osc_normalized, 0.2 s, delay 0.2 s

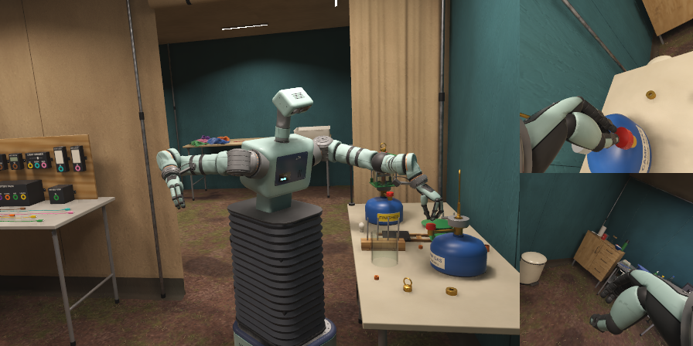R 189 -579 302, 35 5 -93, 75 -61 25, 29, tips 12 18 104, 17 60 105, 4 60 105. L 708 94 195, 0 0 -100, -100 -6 0, 1, tips 13 -31 105, 18 -44 106, 4 -44 106. Base. Camera 1381 -1190 638, -77 61 -18, 63 77 -7

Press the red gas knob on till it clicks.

[0.000, 0.000, 0.000, 0.000, 0.000, 0.000, 0.26, 0.000, 0.000, 0.000, 0.000, 0.000, 0.000, 0.000, 0.000, 0.000, -0.002, 0.004, -0.029, 0.000, 0.000, 0.000, 1.00, -0.001, 0.000, 0.004, 0.000, 0.000, 0.000, 0.000, 0.000, 0.000, 0.000, 0.000, 0.000]
